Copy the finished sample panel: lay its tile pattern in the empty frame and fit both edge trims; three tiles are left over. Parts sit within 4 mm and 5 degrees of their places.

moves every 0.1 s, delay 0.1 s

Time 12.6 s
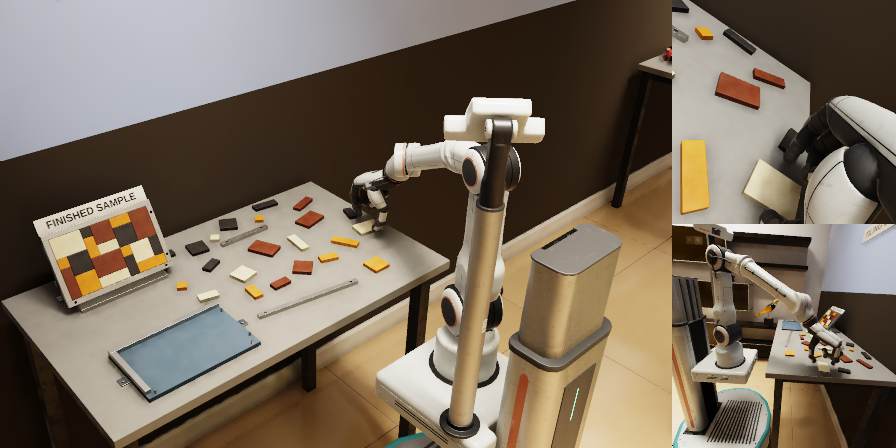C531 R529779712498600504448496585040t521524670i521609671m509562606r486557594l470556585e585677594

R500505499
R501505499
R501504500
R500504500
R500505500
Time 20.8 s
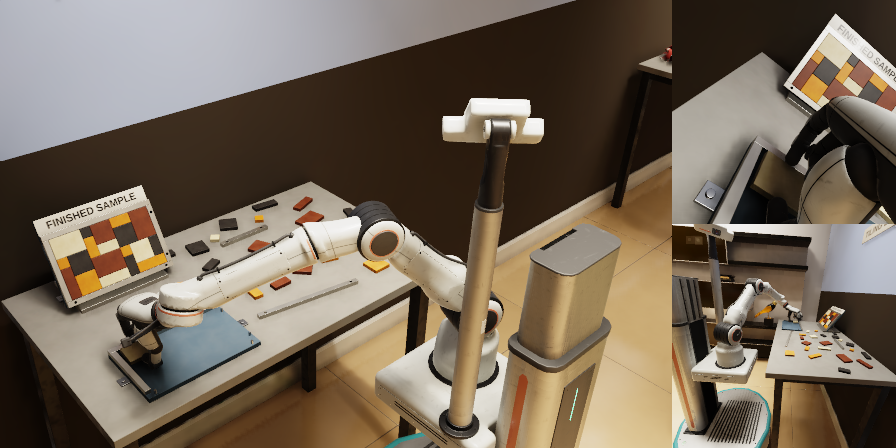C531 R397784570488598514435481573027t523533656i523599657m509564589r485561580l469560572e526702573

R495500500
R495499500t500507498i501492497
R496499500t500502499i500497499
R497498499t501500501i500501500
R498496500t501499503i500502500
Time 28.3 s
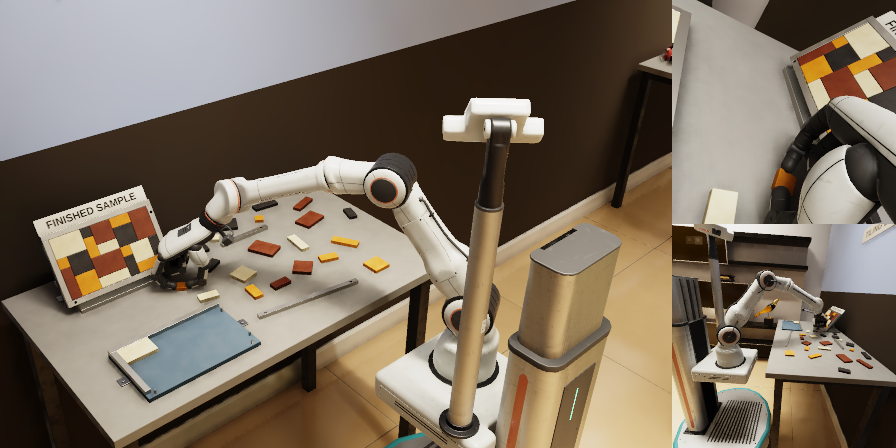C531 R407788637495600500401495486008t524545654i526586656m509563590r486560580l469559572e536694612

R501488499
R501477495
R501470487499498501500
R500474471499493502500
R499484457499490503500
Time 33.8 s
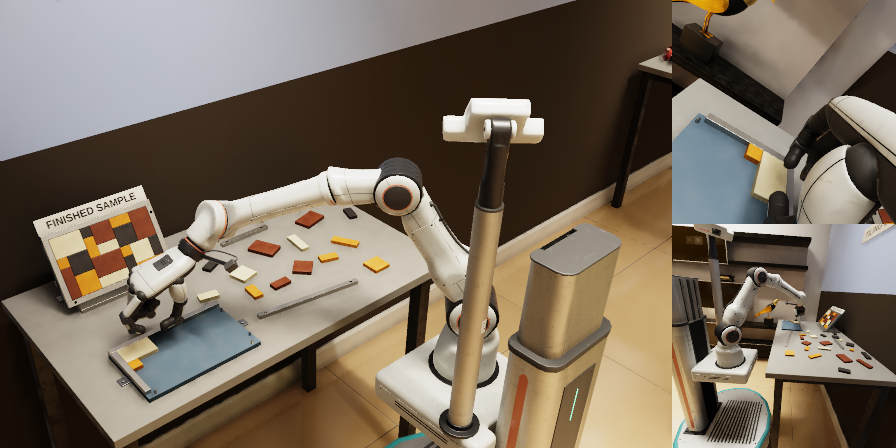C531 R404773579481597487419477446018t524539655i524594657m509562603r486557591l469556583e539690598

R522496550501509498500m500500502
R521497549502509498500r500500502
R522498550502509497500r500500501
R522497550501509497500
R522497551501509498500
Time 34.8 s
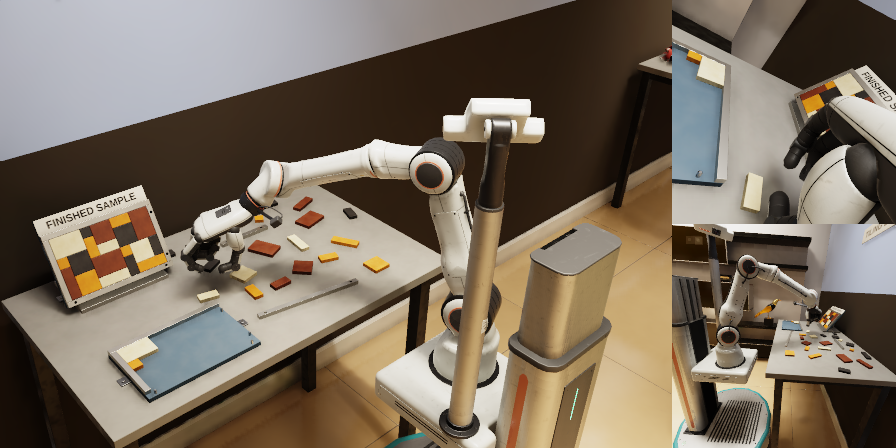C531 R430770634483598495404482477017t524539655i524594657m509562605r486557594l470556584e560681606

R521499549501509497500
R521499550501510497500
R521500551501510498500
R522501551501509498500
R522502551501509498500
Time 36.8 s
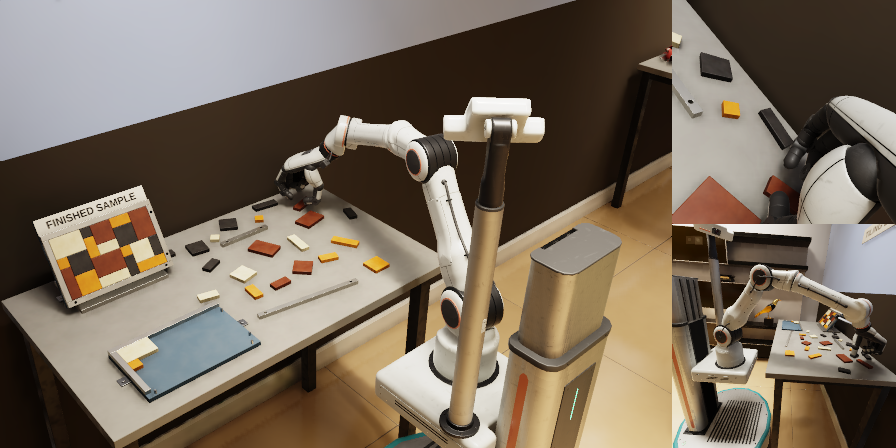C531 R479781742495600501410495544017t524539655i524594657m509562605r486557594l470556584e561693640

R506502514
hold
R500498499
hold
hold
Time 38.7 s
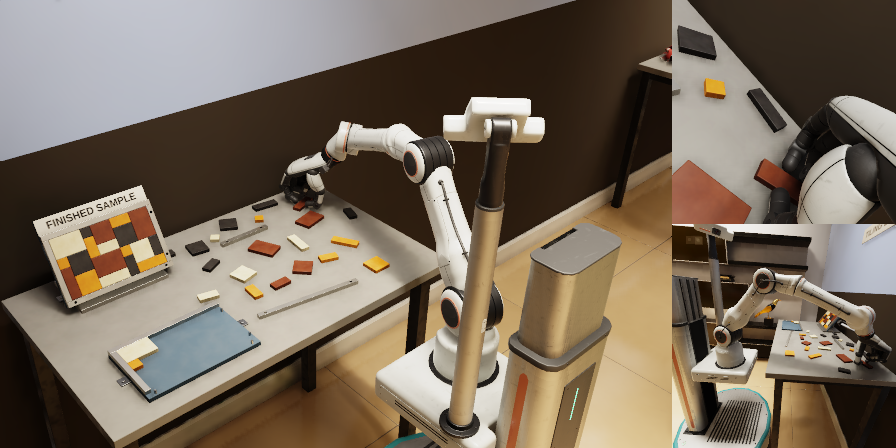C531 R481788746496600502413495548011t524543655i525589657m509562605r486557594l470556584e560697644

Rt500496500i500494500
Rt500502499i500497498m500500499r500500499
Rt501508497i501495496m500500496r500500496l500500497
Rt501511496i501492495m500500495l501500496
Rm500500495r500500496l501501496
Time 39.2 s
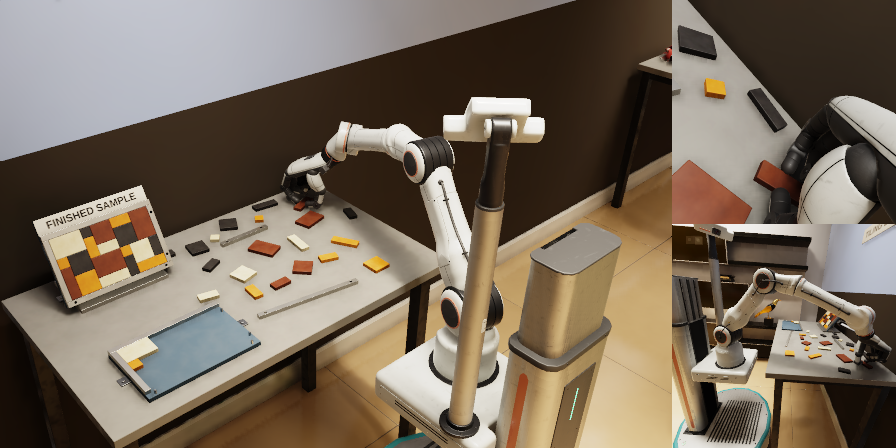C531 R481788746496600502413495548009t524543654i525585656m509562602r486557591l470556582e560697644

Rt501511497i502490497m500500496r500500496l501501496
Rm500500496r500500496
Rt501511496i502490496m500500496r500501496l500501497
Rm500500496r500501496l500501497
Rm500500496r500501496l500501497
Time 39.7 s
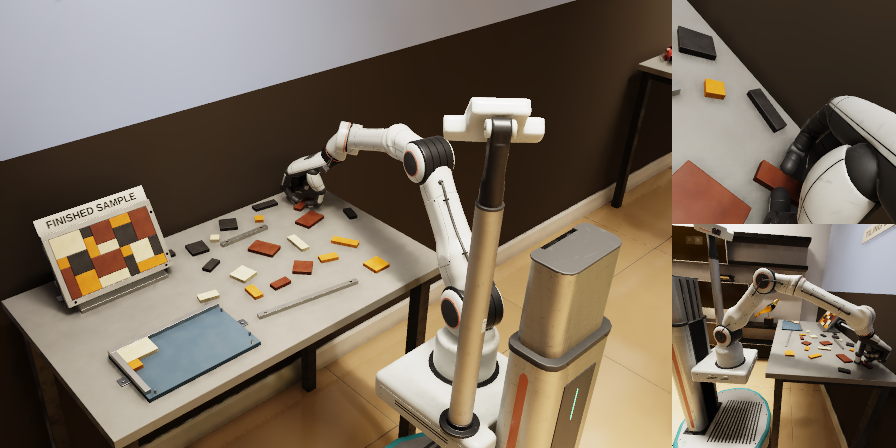C531 R481787746495600502413495548008t524544655i526584657m509562595r486557585l470557577e560696644

Rm500500496r499501497l500501497
R501495499
R500489498m500501497r499502498l500501498
R498478493500499500500
R496472485500497501500
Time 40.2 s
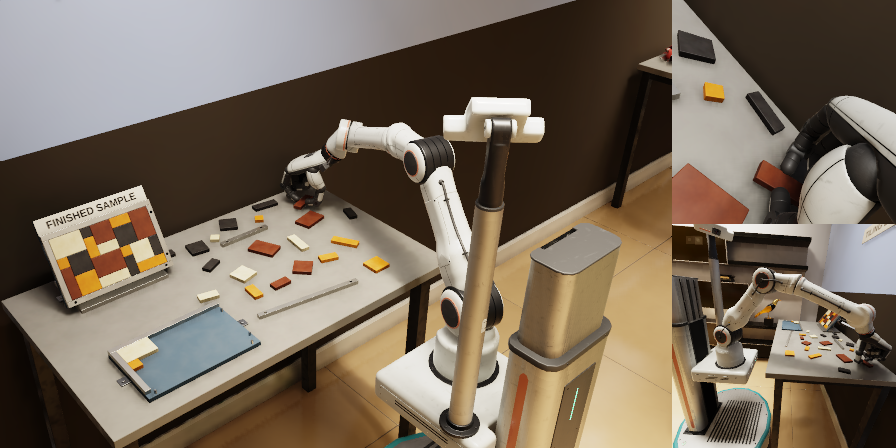C531 R481785746496600502412495548008t524544655i526584657m509563590r486559580l469559573e561696643

R491478470501495501500m500501500r500502499
R487489456501492501500
R484494449500491501500
R485495449500491501500
R484495449500491501500
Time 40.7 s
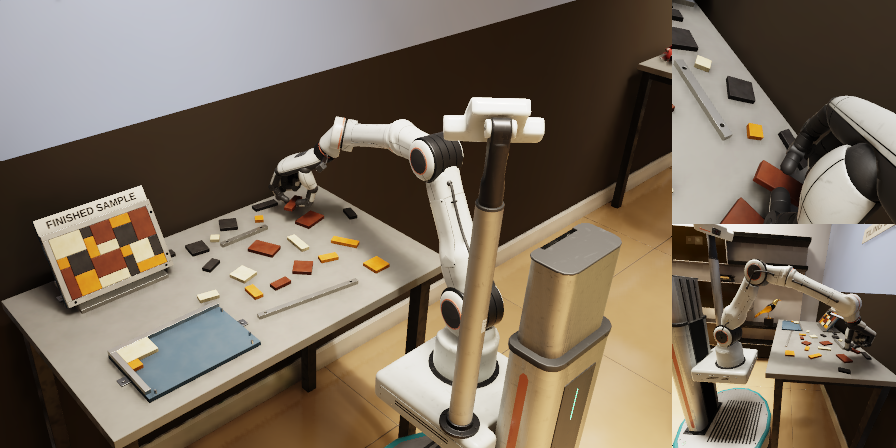C531 R473776726493600503407492537009t524544655i526584657m509564589r486561579l469559572e563689632

R484495450499491501500
R485496450499491501500
R485496449499491502500
R485496449499490502500
R484497449499490501500
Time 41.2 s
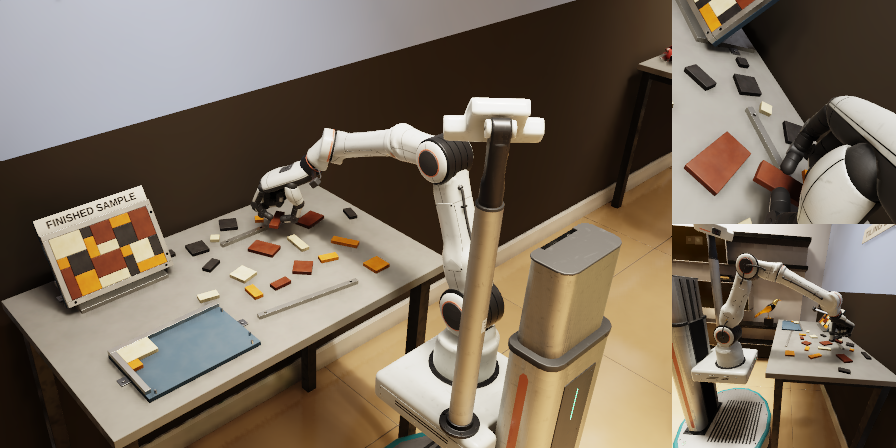C531 R463774698490599503403490520009t524544655i526584657m509564589r486561579l469559572e566683619

R484497449499491501500
R485497450499491502500
R485498450498491502500
R484498450498491502500
R485498450499491501500
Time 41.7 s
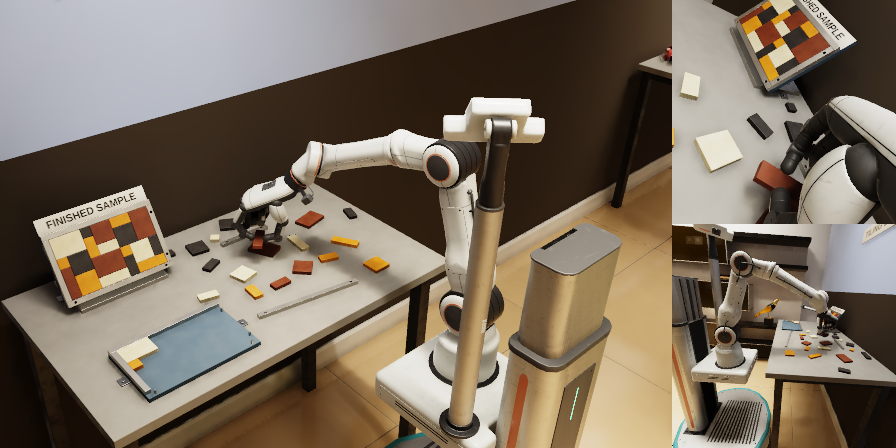C531 R453773671488599501401488503009t524544655i526584657m509564589r486561579l469559572e568680610

R485498450499491502500
R485499450499491502500
R485499451499491502500
R484499449498491502500
R485499451498491502500
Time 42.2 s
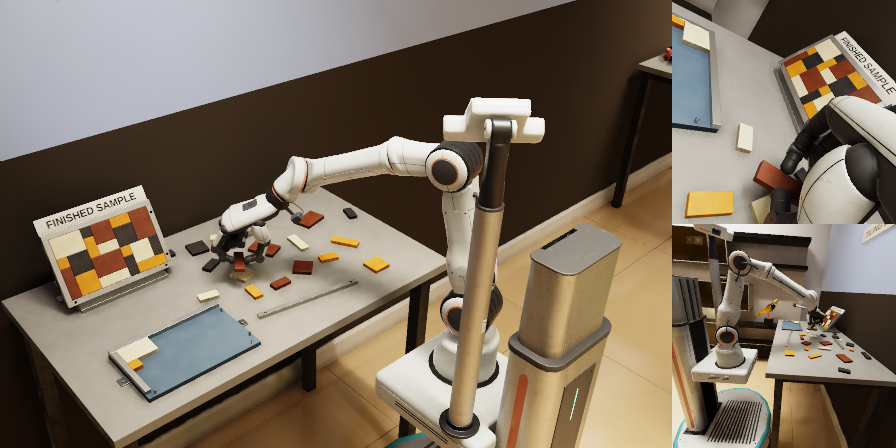C531 R442773643485599499402485486009t524544655i526584657m509564589r486561579l469559572e568679604

R485499452499491502500
R484500450499491502500
R485501451498491502500
R485500450498491502500
R484500450498491502500
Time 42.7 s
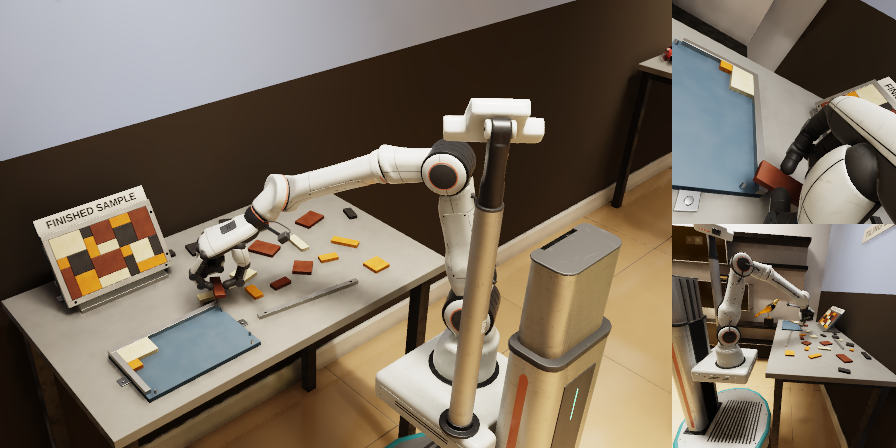C531 R432774615483598495406483470009t524544655i526584657m509564589r486561579l469559572e565679601

R484501451499491502500
R484501451498491502500
R485501452498491502500
R484501451498491502500
R484501450498491502500
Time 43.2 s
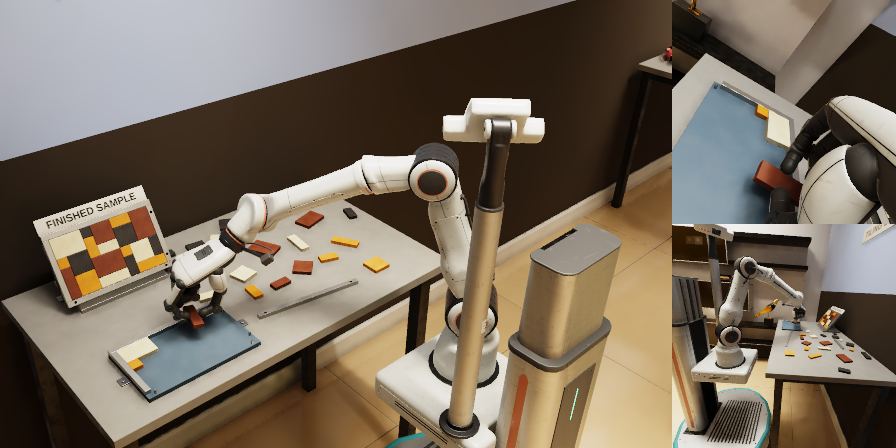C531 R422775588483598491413481454009t524544655i526584657m509564589r486561579l469559572e557681599

R484501450498491502500
R484501451498491503500
R484502452498492503500
R485502456498492502500
R488501464498493501500
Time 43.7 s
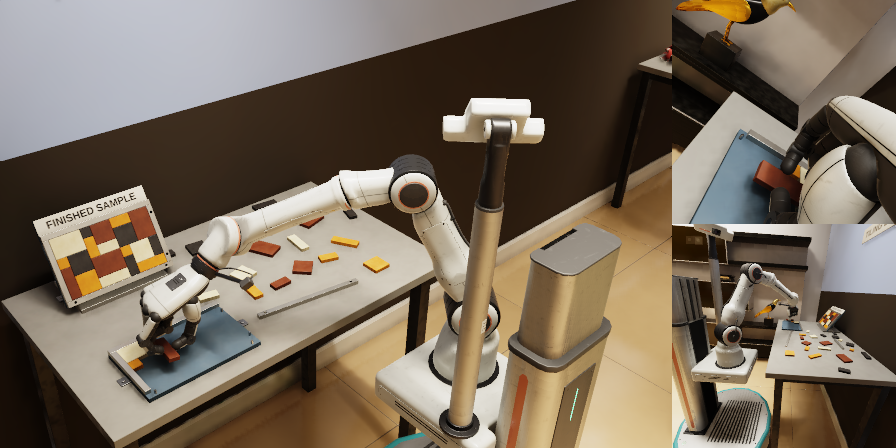C531 R413776563482598487422478442009t524544655i526584657m509564589r486561579l469559572e546686594

R491500474498496502500t502512495i501491496
R496499486498498502500
hold
hold
hold
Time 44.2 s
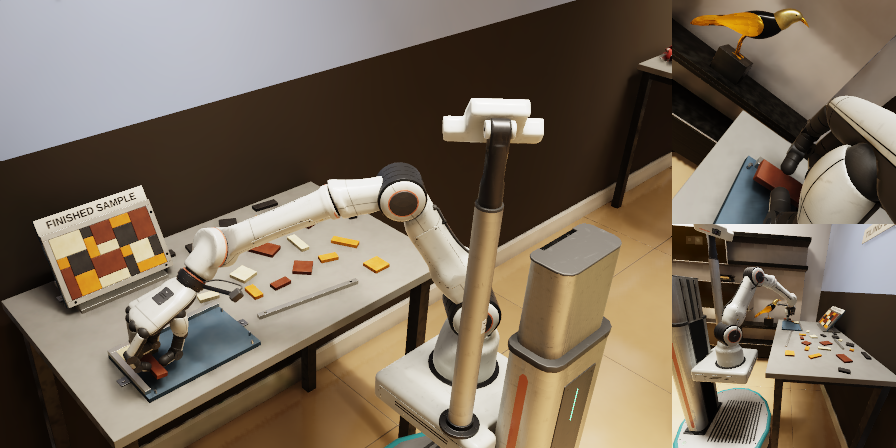C531 R409777551482597484427476436009t525544655i525584657m509564589r486561579l469559572e540689591

hold
hold
R501499501
R501499502
hold
hold
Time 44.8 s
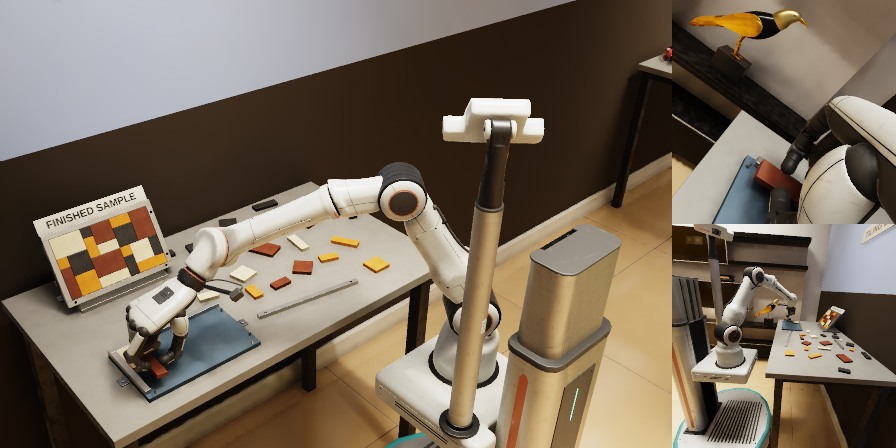C531 R408777551482597484427476437009t525544655i525584657m509564589r486561579l469559572e540689592

hold
R497504496
R494510493
R496513495
R498510499
R497505501
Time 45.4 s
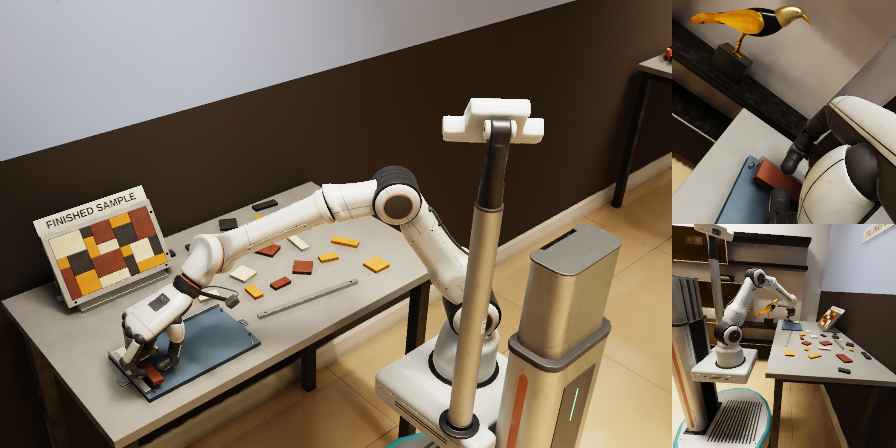C531 R406781549482597484427476436009t525544655i525584657m509564589r486561579l469559572e537691591

R496501501500500500500t501509496i501493497
R497500500t500503499i500498499
R497499500t500499500i500501500
R498498501t500499500i500502500
R499497501t499498500
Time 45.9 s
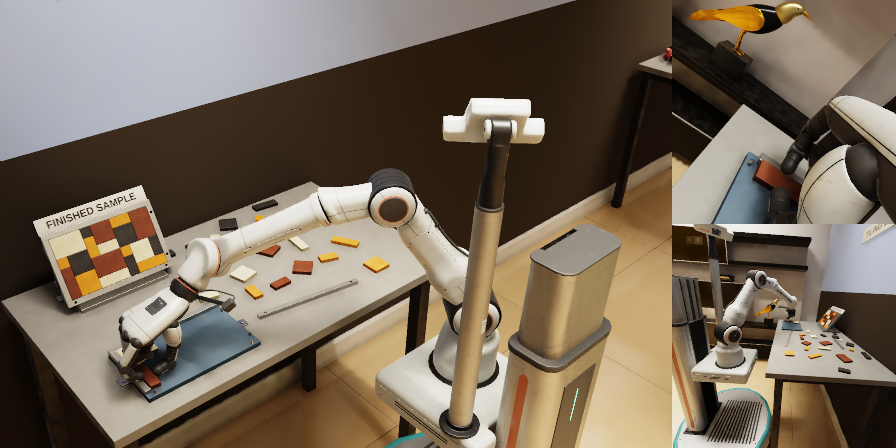C531 R405783549482597484427476436009t525543655i525584657m509564589r486561579l469559572e535693591

R501497500t499497500i499504500m500500501r500500501l500500501
Rt499496500i499505500m500499502r500499501l500499501
Rt500499500m500499507r500497504l501498505
Rt500502500m500498510r500496506l500499505
R501498500i500501500m500499510r500498509l501499504
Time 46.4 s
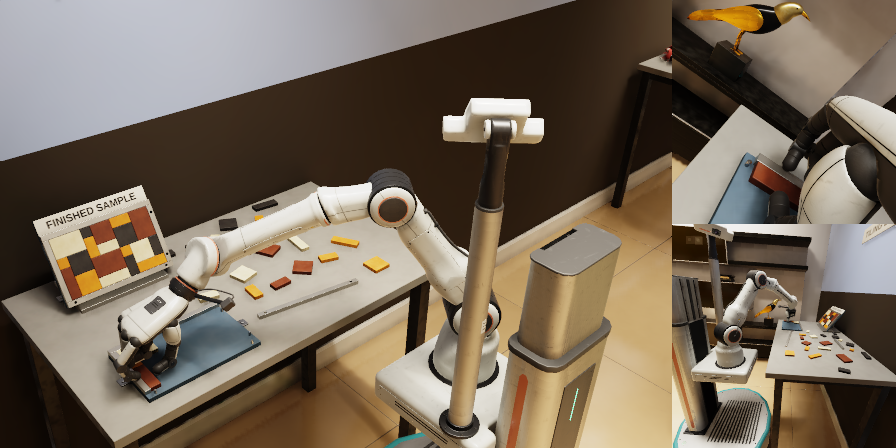C531 R404783549482597484427476436016t524539655i524591657m509563592r486559582l469558574e535693591

R502491501m500500508l502497505
R503483504500501500500t500498500i500502500m500500503r500501505l502497505
R506478515501505500500t499493500i499507500m500500503r500500503
R509478527501510499500t498488505i498512505r500500503l500500502
R512484537501515499500t494488510i498510508l500501502
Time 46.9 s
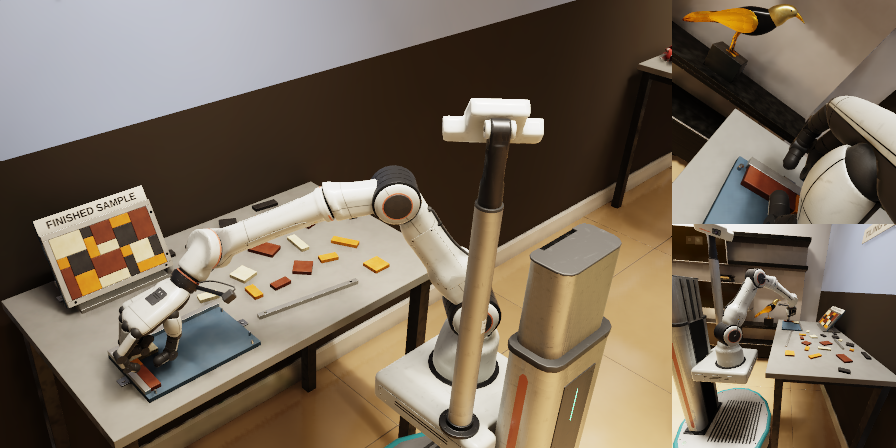C531 R405777552481597485425476439018t524539655i524594657m509562604r486557592l470554582e538690592

R513492544501517498500i498508508
R513496547501518498500t498497504i499504505
R512496548502518498500t500499501
R511496547502518497500
R509497547502518497500t502499501
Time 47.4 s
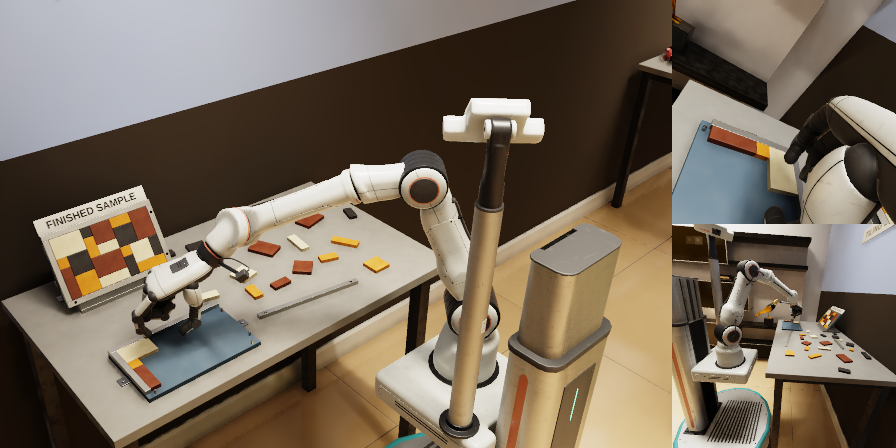C531 R412772576480598492409479466036t519527665i521607667m509562605r486557594l470555584e552683595

R508498548502519498500
R506498549502519498500
R505498550502518497500
R503500549502518497500
R502500550502519497500
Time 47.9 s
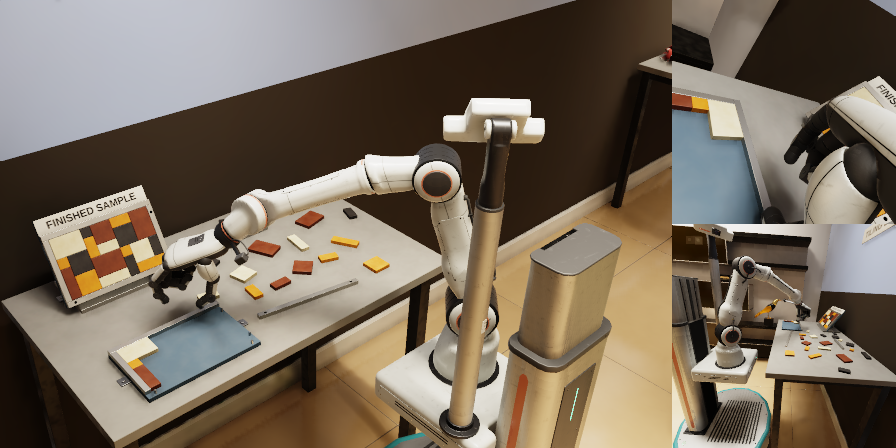C531 R416770600483598498402483496037t521526666i521607667m509562605r486557594l470555584e559681597

R501500549501518498500
R499501550501518498500
R497502551501519497500
R496503550501519497500
R495504552501519498500
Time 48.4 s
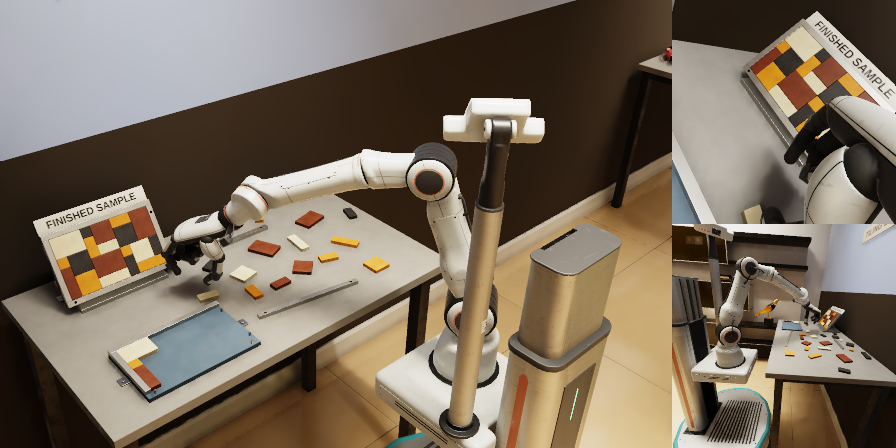C531 R417771630488599502406488533037t521526666i521607667m509562605r486557594l470555584e556682601

R494505551501518498500
R493505551501518498500
R492506552501519498500
R491507551501519499500
R491508551501519499500
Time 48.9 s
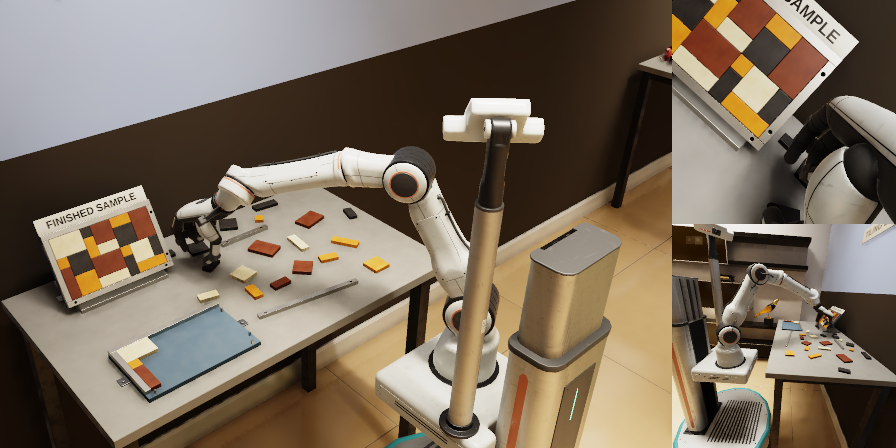C531 R415774658494600503423493564037t521526666i521607667m509562605r486557594l470555584e544688607

R491508549500518499500
R492507540500514499500
R495505528501510499500
R498502515
hold
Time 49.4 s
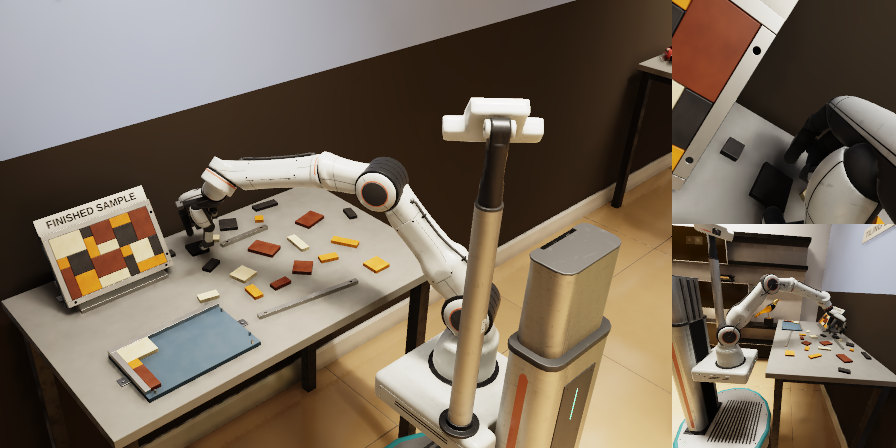C531 R411779681498600503444496583037t521526666i521607667m509562605r486557594l470555584e531699616

R501500500501501501500
hold
hold
R499504499
R497510498500499500500
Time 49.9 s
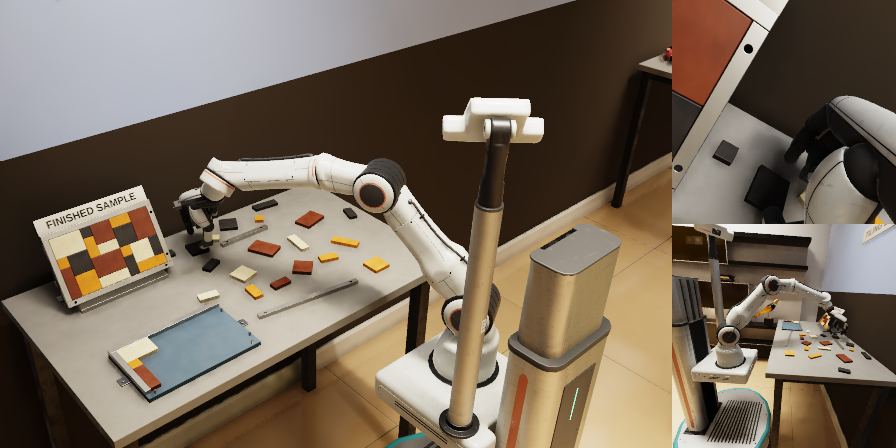C531 R411779682497600504446495584037t521526666i521607667m509562605r486557594l470555584e531699616

R498512498
R500510499t501502495i501497495
R501509500t501505491i501495491
R501509500t501505491i501496491
R502508500t501504494i501496495
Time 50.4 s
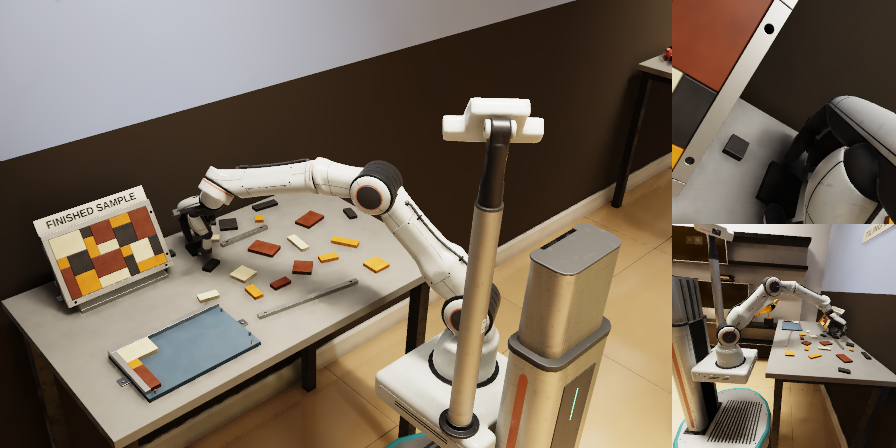C531 R410785682497600504445495583032t522529661i522604662m509562605r486557594l470555584e529701617

R502506500t501503497i501495498
Rt500498503
Rt500500504i500499500
Rt500506502i501496499m500500496r500500496l500501497
R501501500t500511498i501492497m500499495l501500496
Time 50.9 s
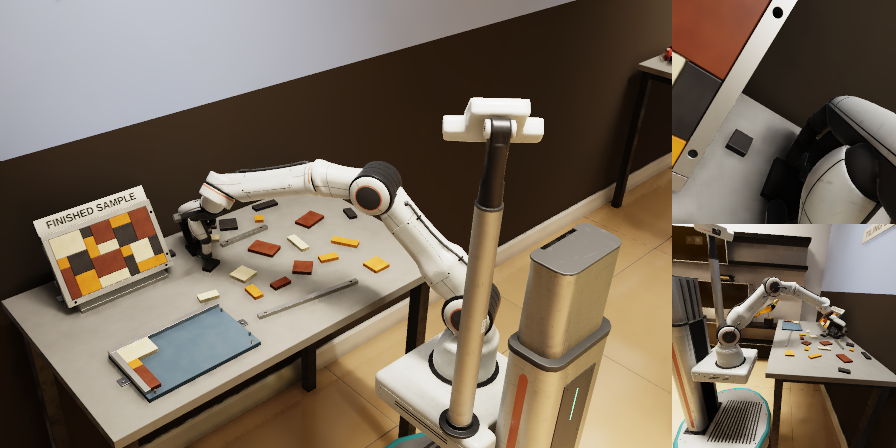C531 R410788682497600504445495583029t523531658i523600657m509562605r486557594l470555584e529701617

Rt501511498m500500495r500500496l501501496
Rt502511493i502490496m500500495r500500496l501501496
Rm500500496r500500496
Rm500500496r500501496l500501497
Rm500500496r500501496l500501497
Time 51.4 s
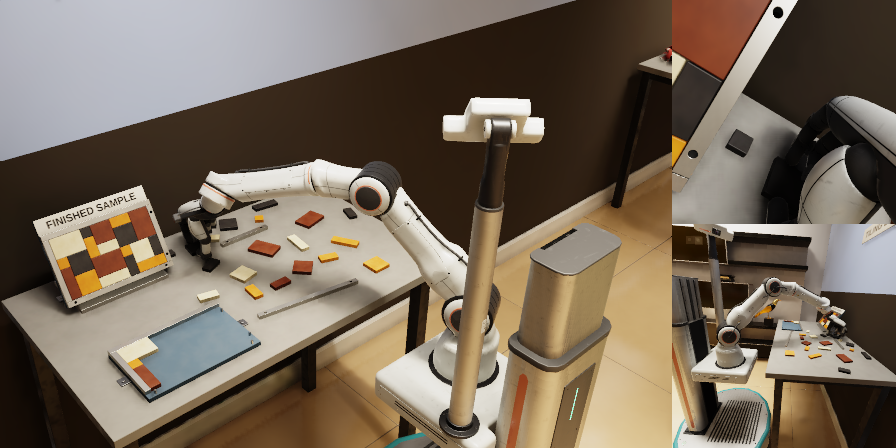C531 R410788682497600504445495583026t523533656i524599656m509562598r486557588l470557578e528701617

Rt501511497m500500496r500501496l500501497
Ri501491498m500500496r499501496l500501497
R501496499
R502489498m500502498r499502498l500501498
R503478494
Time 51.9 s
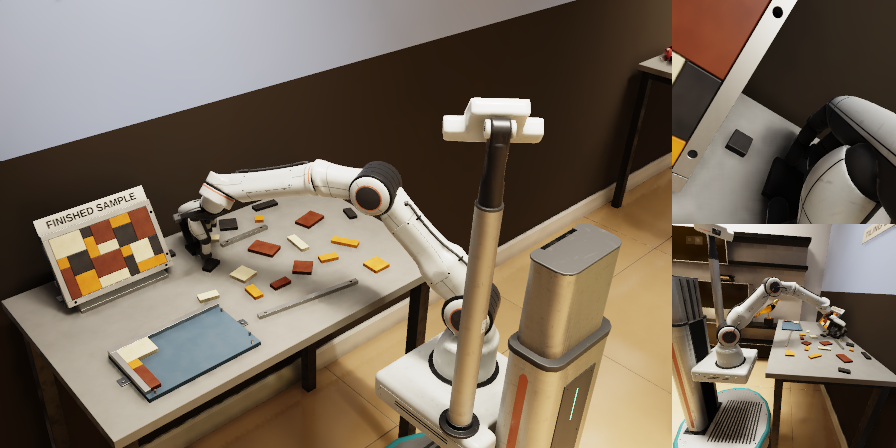C531 R410788682497600504445495583026t523533655i524599656m509562591r486559581l469559573e529701617

R505471488
R510476472501499500500i501490496m500501499r500502499
R514486458502499500500
R515491450502498501500
R515493449
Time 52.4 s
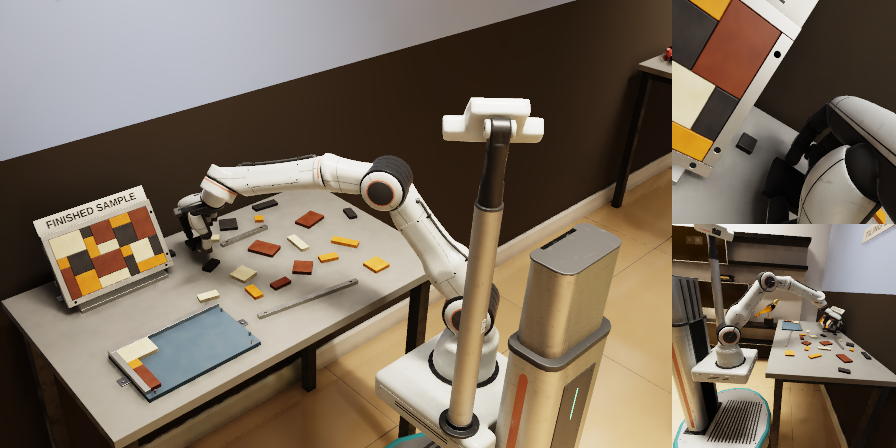C531 R413777670496600506444493583027t523533655i523599657m509564589r486561580l469559572e535694610

R513494450500499500500
R511495449501498500500
R510496448501498500500
R509496449500498500500
R507497448500498500500
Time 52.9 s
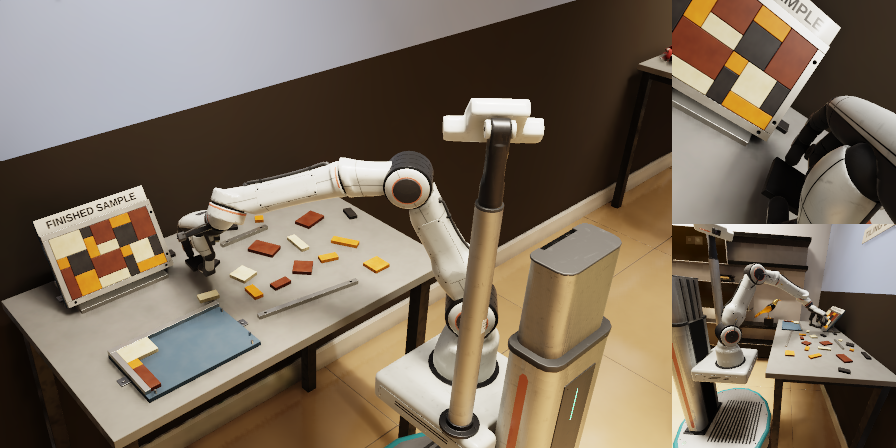C531 R418774642494599509442489581027t523533655i523599657m509564589r486561580l469559572e545686599

R505498448501498501500
R503499447
R502500447500498500500
R499501448501498500500
R497502447501498501500
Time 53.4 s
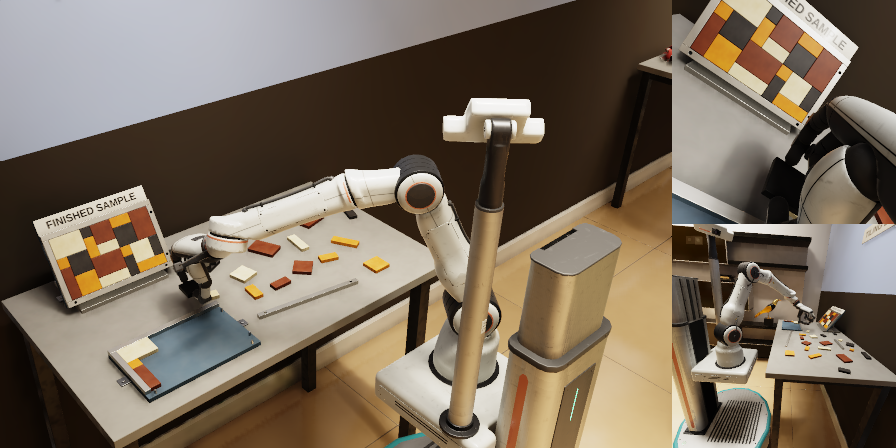C531 R419773613492599511440487579027t523533655i523599657m509564589r486561580l469559572e548685591

R496502447500498501500
R495502449500498501500
R493503450501498501500
R491504449501498501500
R491504450500498501500
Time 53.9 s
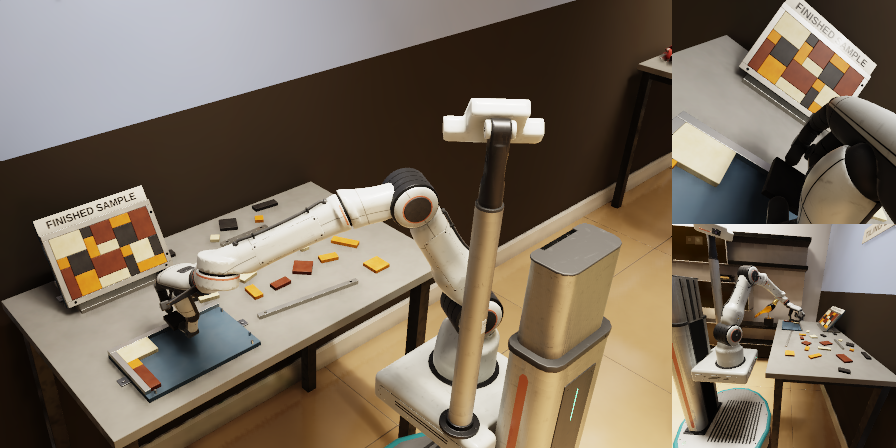C531 R415775584490599513438483576027t523533655i523599657m509564589r486561580l469559572e543689582

R491504454500498501500
R492503463500498501500
R494503473
R498501487
hold
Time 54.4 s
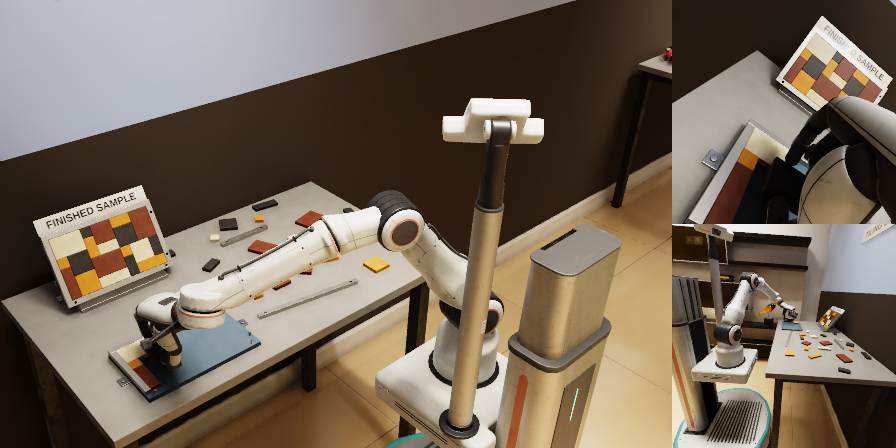C531 R409778562488598515436481574027t523533655i523599657m509564589r486561580l469559572e535696572

hold
hold
R497504503500499501500
R495509504
R496511503
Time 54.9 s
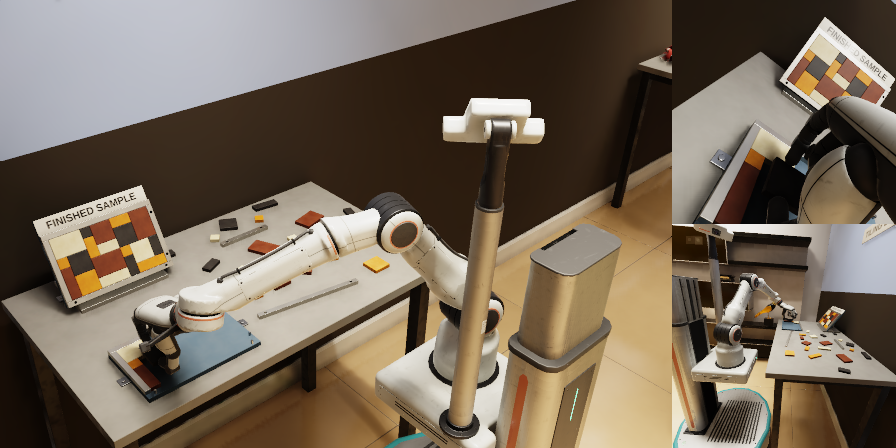C531 R409778561488598514436481574027t523533655i523599657m509564589r486561580l469559572e534696572

R499509502
R499506501
R498503500
R497501499
R496500500500500500500t500507498i501492497
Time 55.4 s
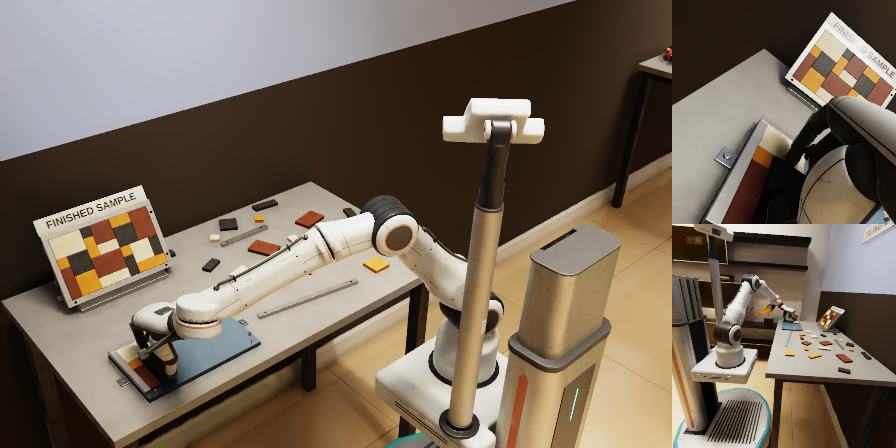C531 R406784562487598514435481574027t523533655i523599657m509564589r486561580l469559572e532698571

R496499500t501502499i501497499
R497498499t501500500i500501500
R498496499t501499500i500502500
R500495500t500498500i499503500
R501496501t500497502i499503502
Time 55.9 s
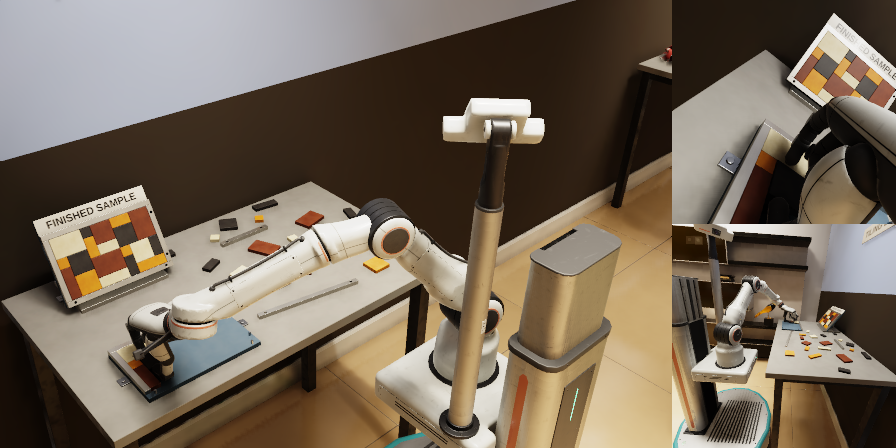C531 R404783562487598514435481574028t523533655i523600657m509564589r486561580l469559572e531699571

Rt498497504i499503505m500499505r500499502l500499502
Rt498498504m500499508r500497508l501497508
Rm500500508r500498505l500498505
R501498500t500500502m500500508r500496506l501497505
R502491500m500499507r500497505l501498504
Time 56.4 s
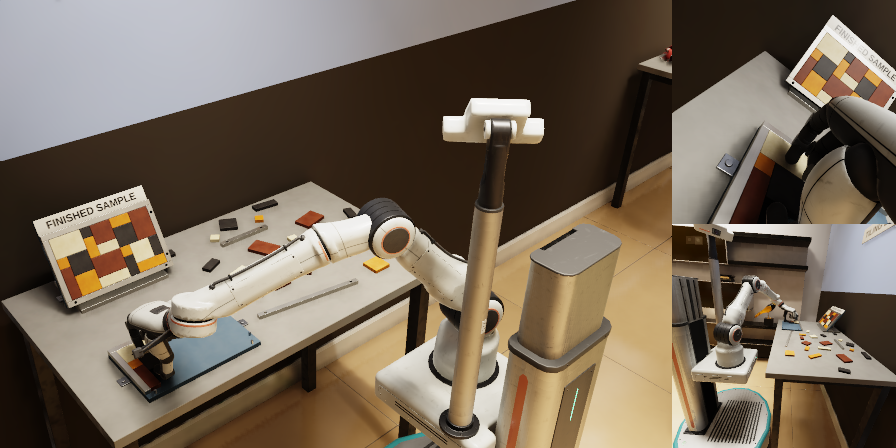C531 R404783562487598514435481574033t521529659i522604662m509563597r486559586l469557578e531699571

R504483501t502504496i501497495m500499506r500499507l501499506
R513478511t503505495i502492495r500501505
R523478524499501500500t502509496i501496496
R532484534498501500500t500502498i500497499
R536491540498501499500i500496500
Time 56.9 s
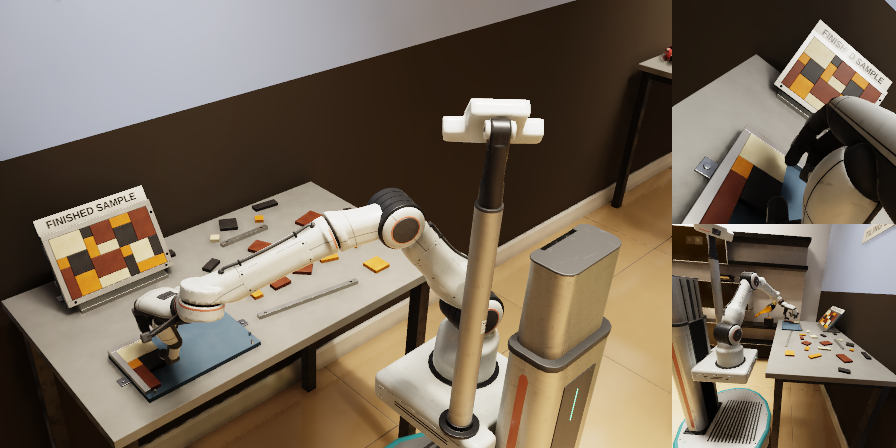C531 R408776565487598514435481574025t524534656i524599657m509562605r486557593l470555584e538693575

R535495543498501499500
R531496545498501499500t501503500
R526497550498501498500i500498499
R519497552498501498500t501506499i501496498m500500497r500501497l501501498
R510497553498502499500t500499500i500499500m499500500r499500500l501500500
